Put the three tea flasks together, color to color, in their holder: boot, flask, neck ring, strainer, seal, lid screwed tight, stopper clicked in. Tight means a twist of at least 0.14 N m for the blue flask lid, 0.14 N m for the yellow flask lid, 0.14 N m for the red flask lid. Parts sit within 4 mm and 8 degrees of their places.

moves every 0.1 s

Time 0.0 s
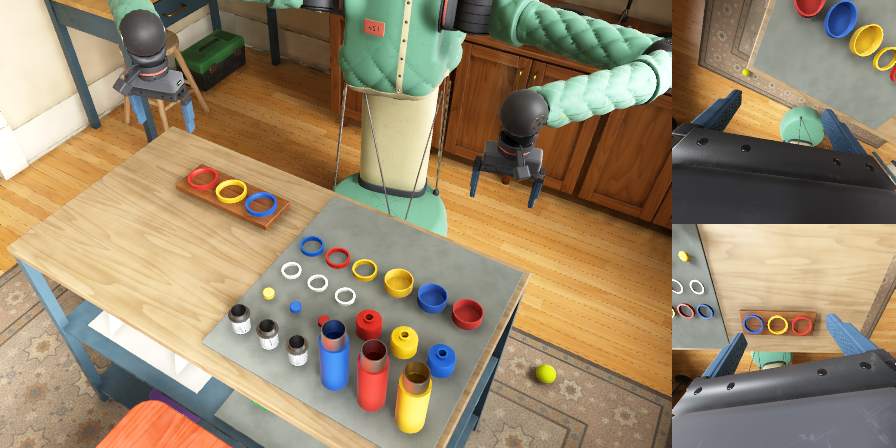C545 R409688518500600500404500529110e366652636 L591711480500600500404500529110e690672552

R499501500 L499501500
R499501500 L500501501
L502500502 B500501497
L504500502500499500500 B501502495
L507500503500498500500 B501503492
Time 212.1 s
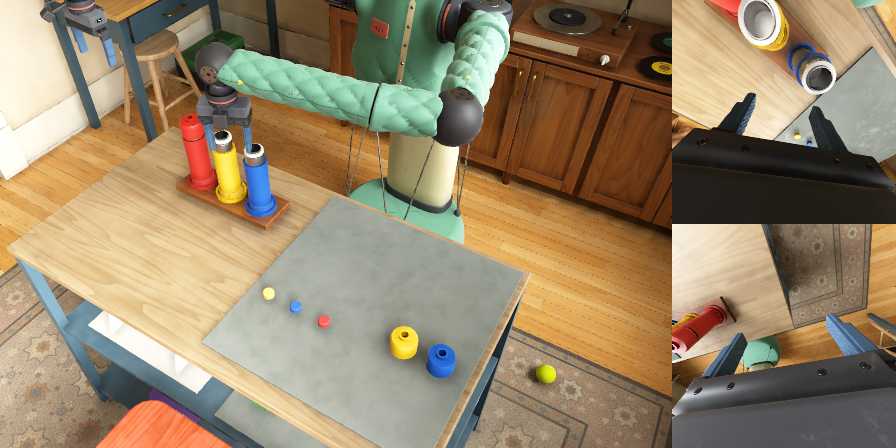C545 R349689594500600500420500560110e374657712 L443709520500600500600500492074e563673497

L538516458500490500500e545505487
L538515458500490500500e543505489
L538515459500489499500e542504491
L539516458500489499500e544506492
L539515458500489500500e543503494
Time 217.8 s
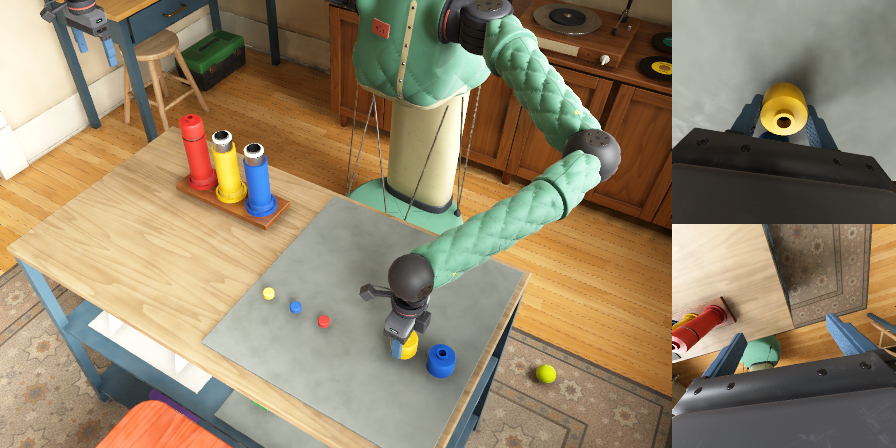C545 R349689593500600500420500560110e374657712 L538763424500600500553500585056e638697496

hold
L500497499500494500500
L499491500500487500500
L493482506500483500500
L486476515500482500500
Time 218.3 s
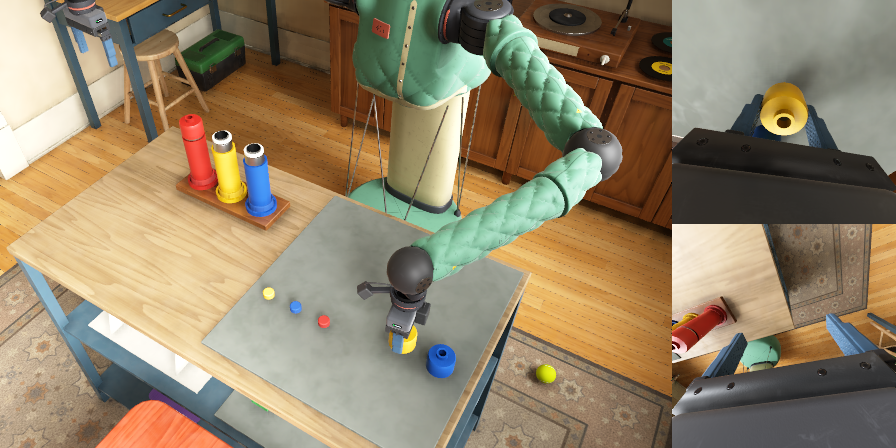C545 R349689593500600500420500560110e374657712 L537758425500600500539500592056e638696496

L476472526500482500500e503486500
L470473533501482500500e499485499
L465475538501482500500
L465480539501483500500
L463481542500482500500
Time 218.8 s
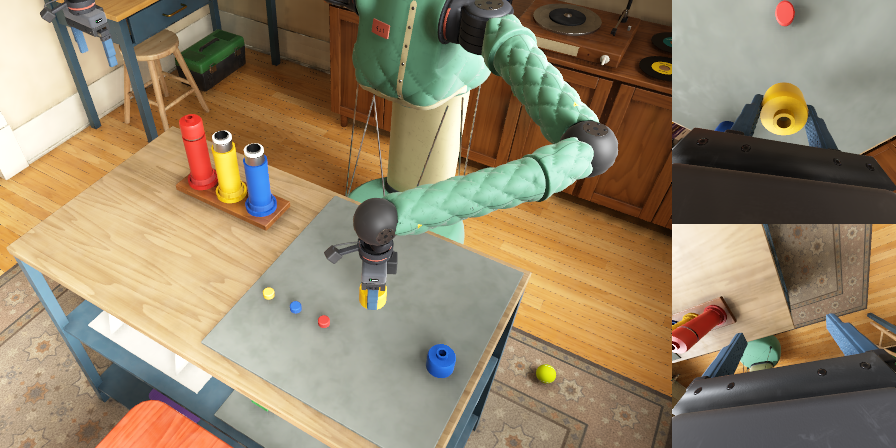C545 R349689593500600500420500560110e374658712 L520743445500600500504500600056e634691494

L464482541500482500500e487491497
Re501497506 L464482541501482500500e485488497
L463481541501483500500e482487496
L464482540501483500500
L464481539501482500500
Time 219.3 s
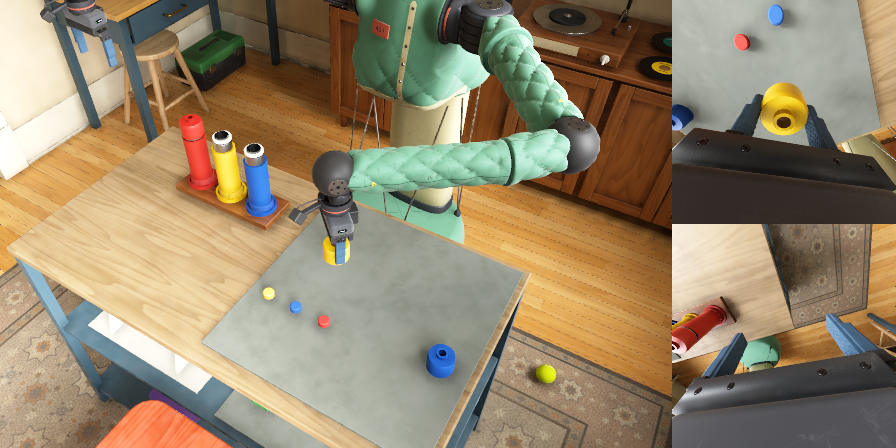C545 R349689593500600500420500560110e374658712 L501732466500600500472500596056e623687492

L464481539501482500500
L464481540500482500500e476488498
L465481540500482500500e474484499
Re501500508 L464480541500482500500
L465480540501482500500e469487500
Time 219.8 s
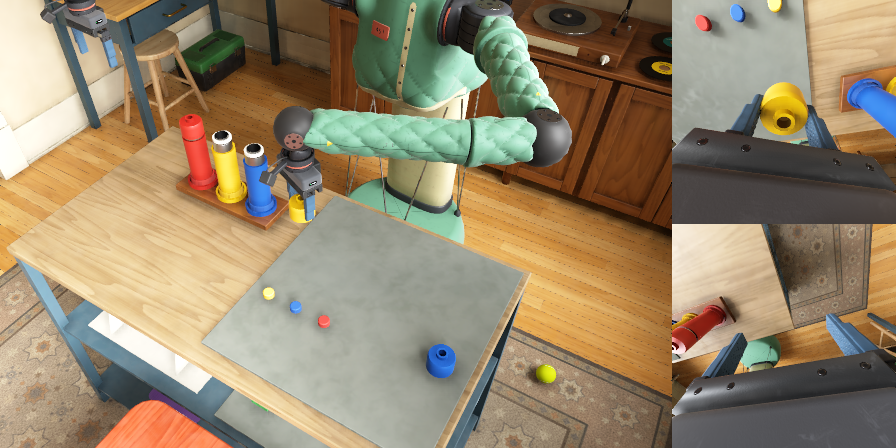C545 R348689594500600500420500560110e374658712 L481721488501600500442501582056e607681491

L465478538501483501500e467487501
L466482539501482500500
L464479539500482500500
L464480539500482500500
L464481541500482500500e460482507
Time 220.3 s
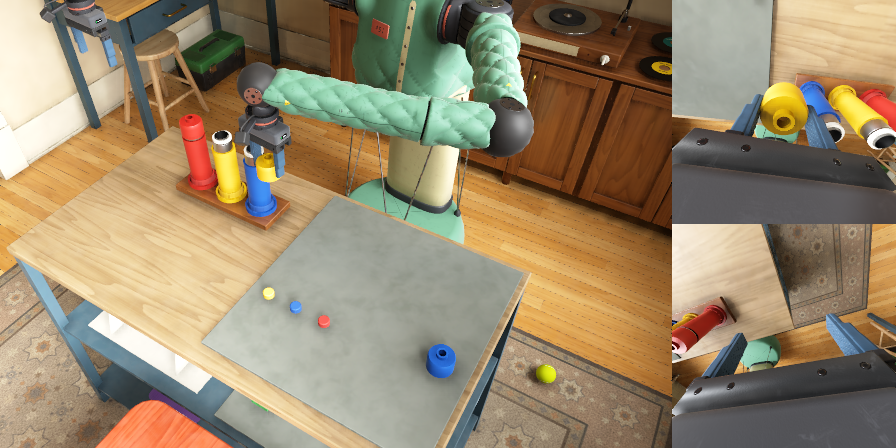C545 R349689594500600500420500560110e374657712 L463710509501600500419500559056e587675492

L464482541500482500500e462482508
L464483541500483501500e461482510
L464487541500483501500e460484512
L463489541501482500500e458484514
L465495540501482500500
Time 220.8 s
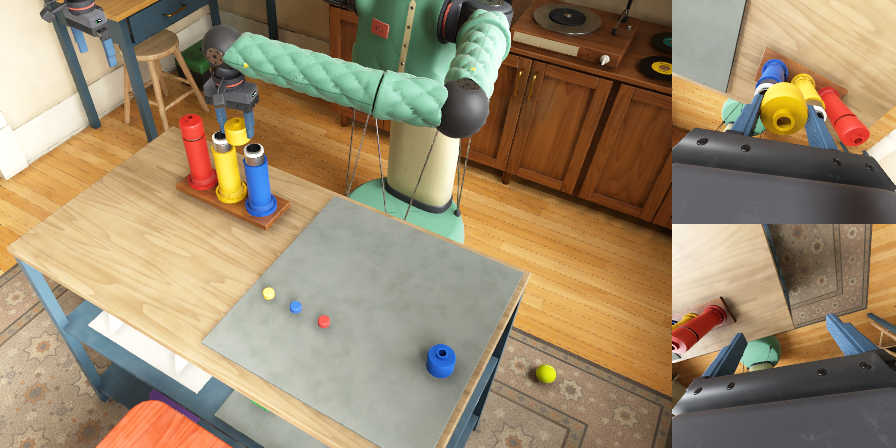C545 R349689594500600500420500560110e374657712 L443701531501600500404500529056e564668497

L467501537500482500500
L474507529500482501500
L481510521500482501500
L488513513500482500500
L492514508500482500500e491495505
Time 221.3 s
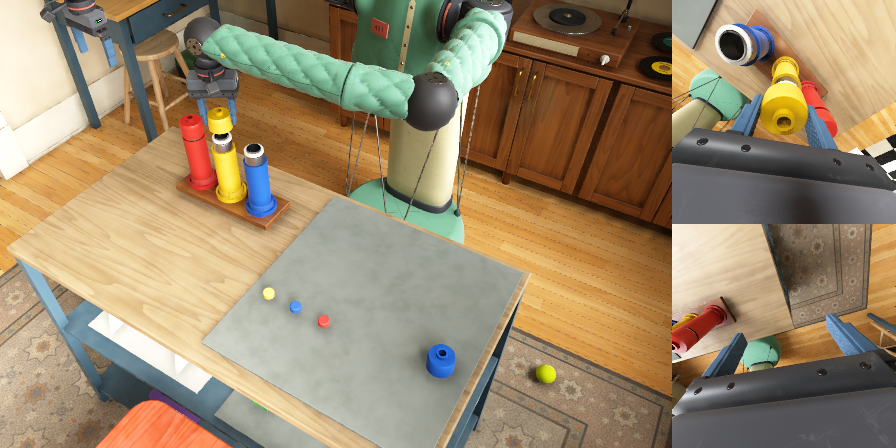C545 R349689593500600500420500560110e374657711 L432705544500600500400500500056e550667503

L496512502500483500500e498495502
L499509500500483501500
L500508499501482500500
L500507499501482500500
L500505499500483500500
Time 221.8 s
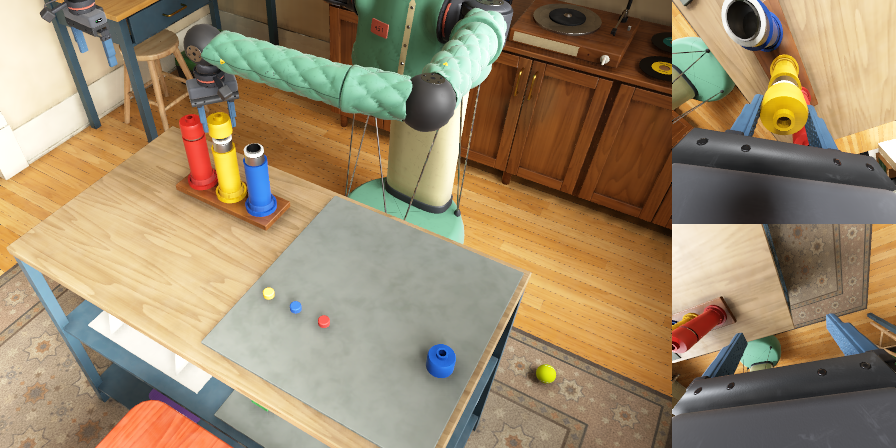C545 R349689594500600500420500560110e374657712 L431709545500600500406500466056e549668503

L500504499500482500500
L500503498500478500500
L500502498500473500500e501491501
L500501498500471500500
L500501499500471500500
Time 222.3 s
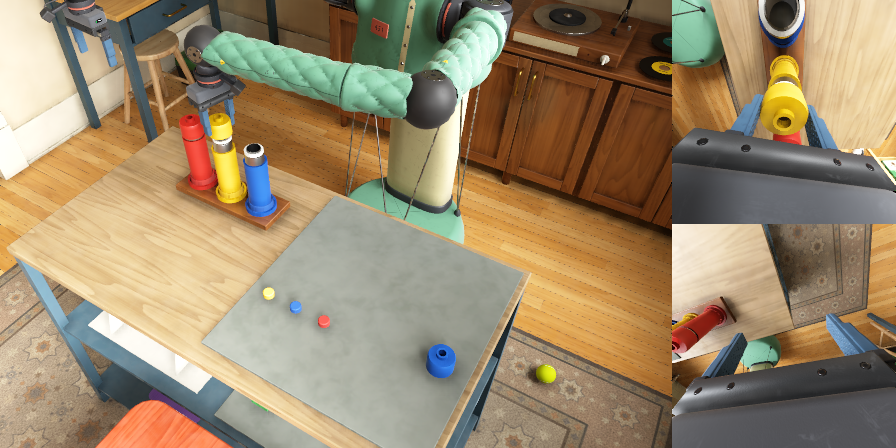C545 R349689594500600500420500560110e374657712 L431710545500600500431500428056e549666503

L500501499500480500500
hold
L500501498500498500500
hold
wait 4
L501501498
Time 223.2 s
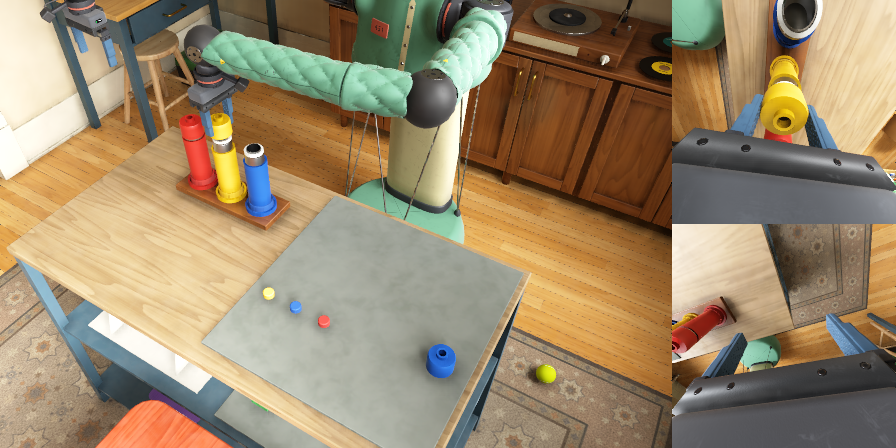C545 R349689593500600500420500560110e374657712 L431709544500600500440500420056e549666503

hold
hold
hold
L500503498
L500505498
L500507498
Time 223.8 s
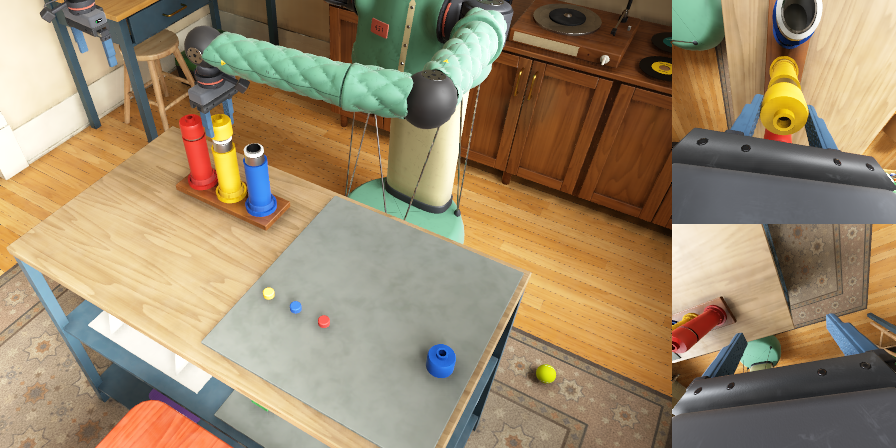C545 R349689594500600500420500560110e374657712 L431710544500600500440500420056e549666503

L500510498
L500516498
L500520499
L500518499e500501500
L500512499
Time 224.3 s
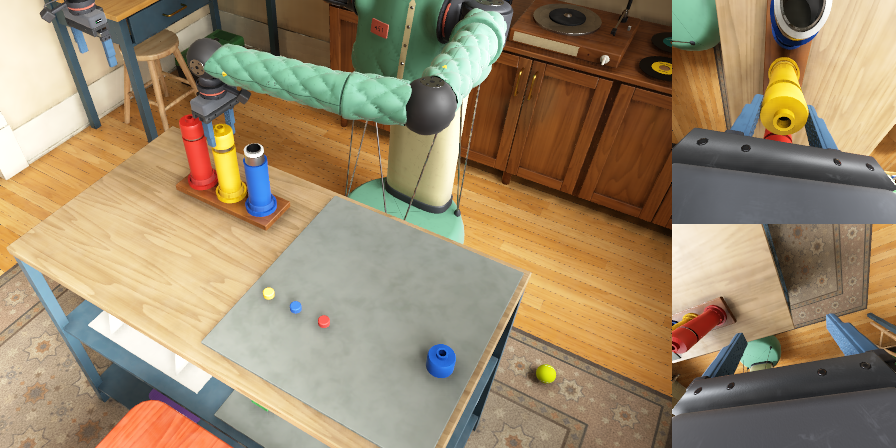C545 R349689593500600500420500560110e374657712 L431717544500600500440500420056e549670503

L500506498
hold
hold
hold
L500505498500523500500
